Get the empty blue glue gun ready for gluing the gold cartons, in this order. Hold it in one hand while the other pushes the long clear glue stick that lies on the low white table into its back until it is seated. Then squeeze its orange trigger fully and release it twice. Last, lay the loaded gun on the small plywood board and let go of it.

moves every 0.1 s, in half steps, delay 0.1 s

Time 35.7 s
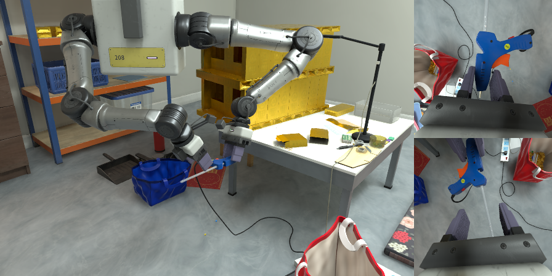C522 R494603464543584532563497422064e401565484 L519612486476590463437515577032e587523538

R510490493504526478509 L511502478507476514500e501498497
R510492493504528478500 L511504478506476515500e499504503
R510492493504528478509 L510504479506476515500e500508507
R510492493504528478500 L509504477507476514500e499512506
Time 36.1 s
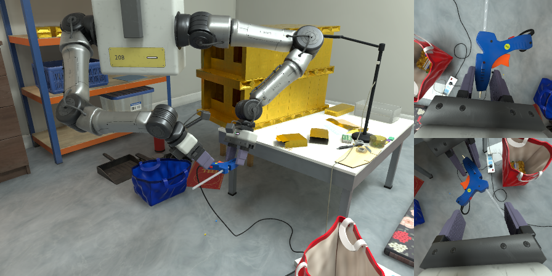C522 R496600462564574522542490410087e393572488 L521613481472589463423502563032e587523537

R509494492503528479507 L510504476507476514500e498512504
R510496490503526479500 L510504476506476515500e498512504
R514500488503526479500 L510504476506476515500
R517506486504528478500 L510504476506476515500
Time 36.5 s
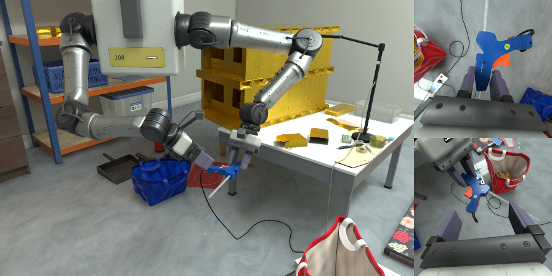C522 R498599460577563511524488404094e390577492 L523614476470588462414491550032e586525538

R520512484504528478500 L511502478506476515500
R524518481503528479500 L511502478506476515500
R525518480501528477500 L512502475507476514500
R523518480503528476500 L512504475507476514500
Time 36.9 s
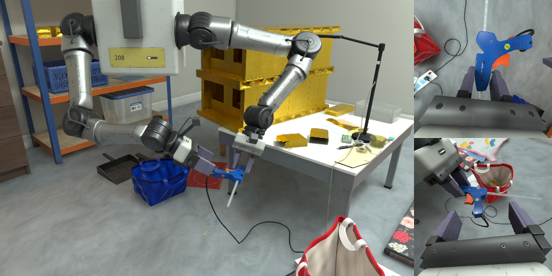C522 R503602457587550495501488401094e392584499 L525615471466586461408479532032e586528539

R523518480503528479500 L510504476506478515500
R520516484502524482500 L508504480505480514500
R515514487501520484500 L509502484505482511500
R508508490502512492500 L505500489
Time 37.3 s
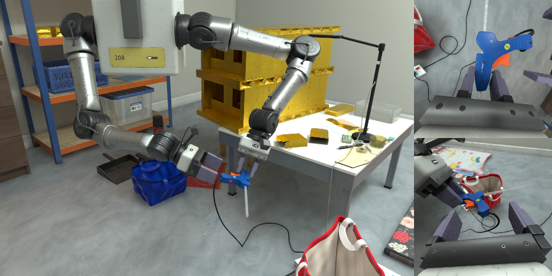C522 R507606453591535477479492403094e398589509 L528616466464584459407467514032e585532539

R504502495501504497500
L499500498
hold
R500500500
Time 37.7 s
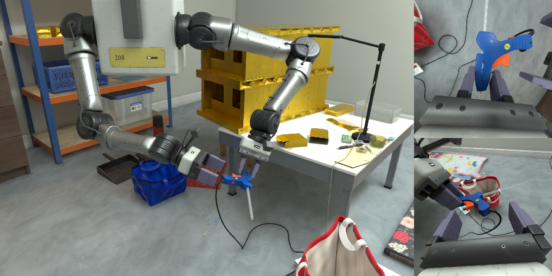C522 R508606452591534476477493403094e398589509 L528616465464584459407466513032e585532539

hold
hold
hold
hold
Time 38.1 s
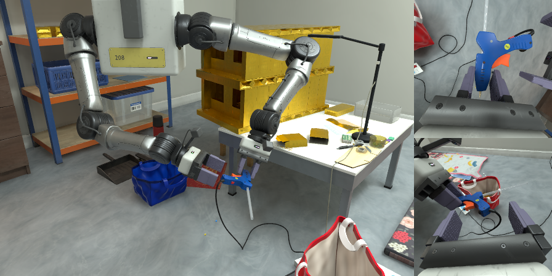C522 R508607452591534476477493403094e398589509 L528616466464584459407466513032e585532540

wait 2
Re492494488
Re485488479
R508506497e493484476
R529520492e523480480
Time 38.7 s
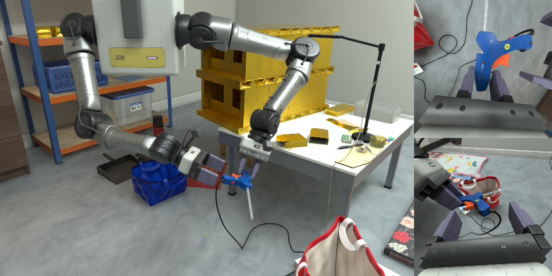C522 R508607452591534476477492403094e397588507 L528616466464584459407466513032e585532540

R546528490e544472480
R548522492e542466476
R534514494e529466471
R514508495e507468464
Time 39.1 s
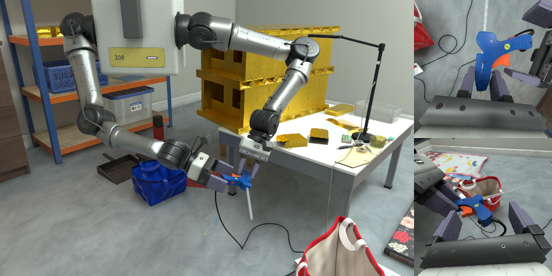C522 R516611450591534476477493403094e404582502 L528616466464584459407467513032e585532540

Re493468461
Re490466461
R499500498e494466463
Re497468468
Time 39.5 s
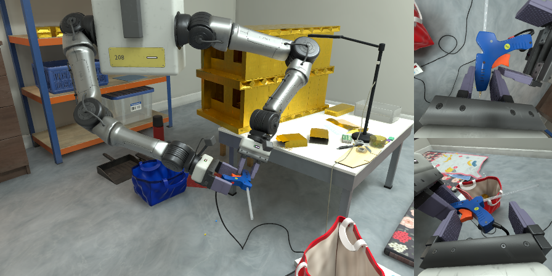C522 R517612450591534476477492403094e404573492 L527616465464584459407466513032e585533540

Re500472476
Re500480483
Re501486487
hold
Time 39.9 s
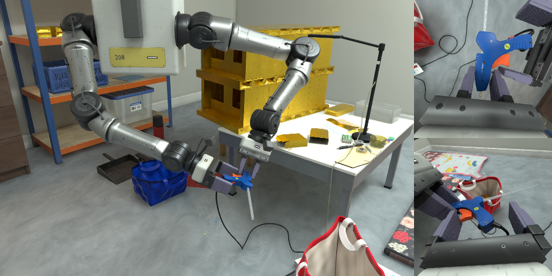C522 R518612450591534476477493403094e404568488 L528616465464584459407466513032e585533540

R502500499500502500460e502494496
R502500499499502498460e502502503
R503500498499504498460
R503500498500506500500
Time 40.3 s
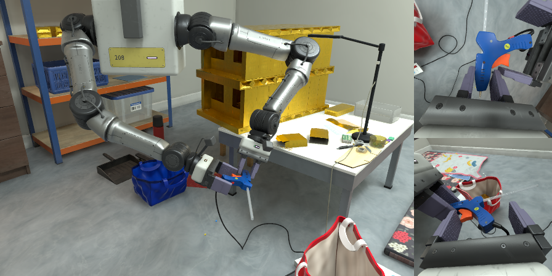C522 R518612450591533475476492403094e404568488 L528616465464584459407466513032e585533540

R504502495497508499500
R504502495496512501500
R504502492496514501500
R503504491497510499460
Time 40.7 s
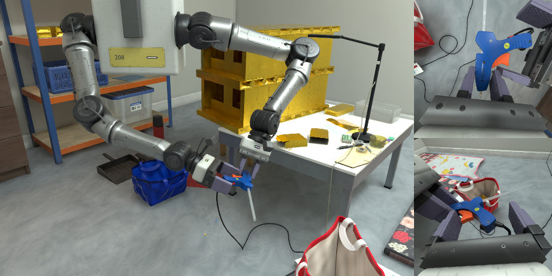C522 R518612450590533470472491405092e405575494 L528616465464584459407467513032e585533540

R503502491497506499462
L496498501499500503500
hold
hold
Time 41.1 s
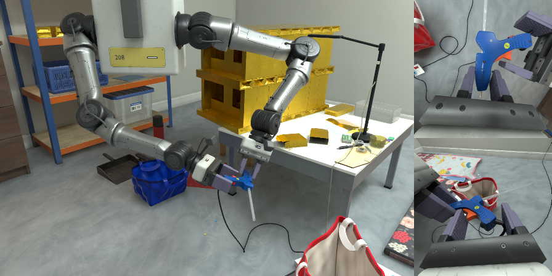C522 R518613450589533468470490405067e405578497 L529616465464584459407467514032e585532539

L495498506
hold
hold
hold
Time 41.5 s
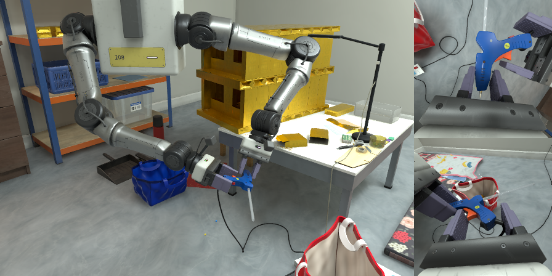C522 R518613450589533469471490405066e404577496 L529616465464584459407467514032e585532539

hold
hold
R507498493499504498528
R505498494500500500500
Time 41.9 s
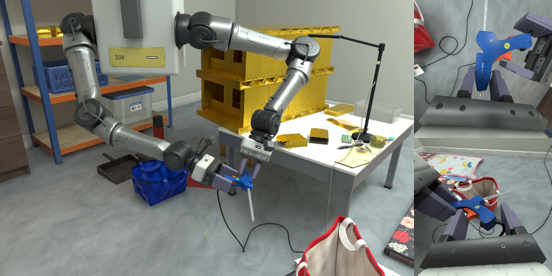C522 R518612450589533469471490405066e404577496 L529616465464584459407467514032e585532539

R507496493500498500500
R507498493502498499500
R504500495502498499500
R502500499502498499500
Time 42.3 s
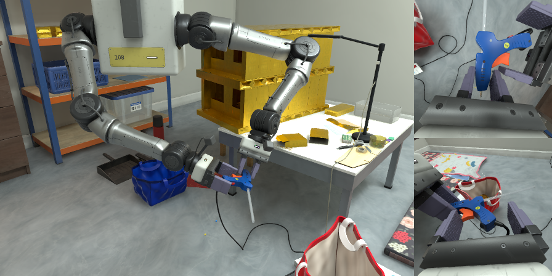C522 R518612450591534475476492403094e404569488 L528616465464584459407466513032e585532540

R500502500
hold
hold
R499500498
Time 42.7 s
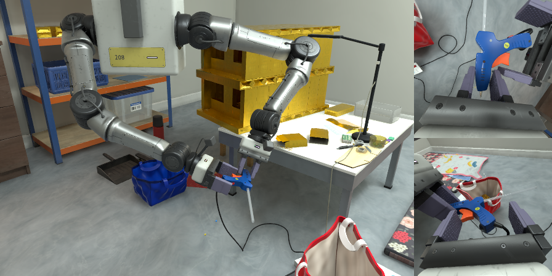C522 R518612450591533476477493403094e404568487 L528616466464584459407466513032e585532540

hold
hold
hold
hold
hold
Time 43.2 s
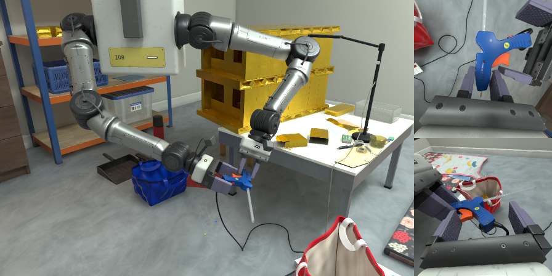C522 R518612450591533475476493403094e404568488 L528616466464584459407466513032e585532540

hold
R503500498503498501460
R504500495504498502460
R507498493501504502460
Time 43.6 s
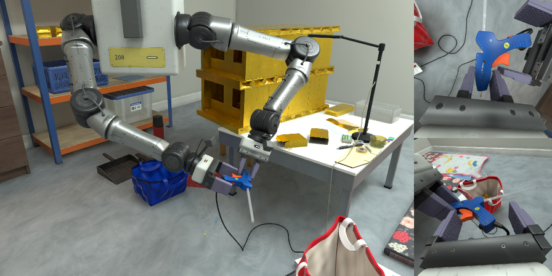C522 R518612450591534477477494403094e405564485 L528616466464584459407466513032e585532540

R505500494498508501500
R505502497497512499500
R502504492496514501460
R502506492497510499465
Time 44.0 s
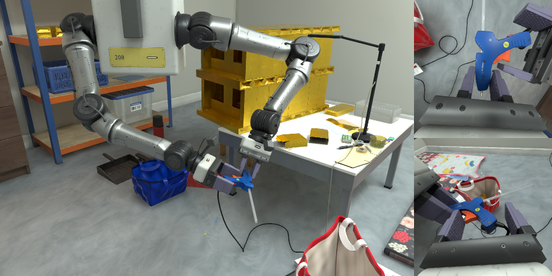C522 R519612449589535472472493404076e405572491 L528616465464584459407466513032e585532540

R502502489
hold
hold
hold
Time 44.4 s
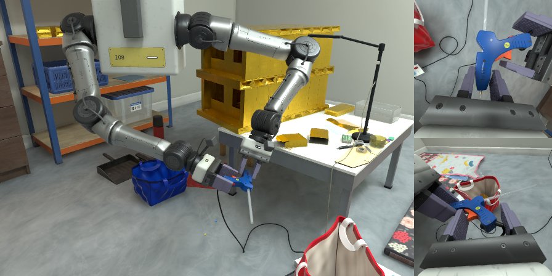C522 R518613449590535472472494404065e404574493 L529616465464584459407467514032e585532539

hold
hold
hold
hold
